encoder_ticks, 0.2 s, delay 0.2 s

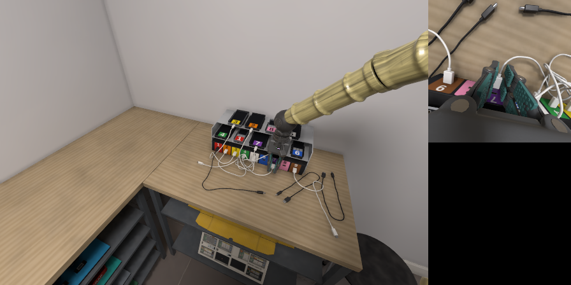R joints 130 24 18 101 -41 -45 51, 742 -257 48, -8 4 -100, 39 92 0, 15. Torso joints 587. Base. Head 1 38. Camera 137 1 649, 79 1 -61, 2 -100 0
3529,2324,2256,3195,1583,1535,2625,15,587,0,0,2048,2060,2476

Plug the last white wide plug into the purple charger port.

3522,2324,2259,3179,1587,1527,2615,7,587,0,0,2048,2060,2476
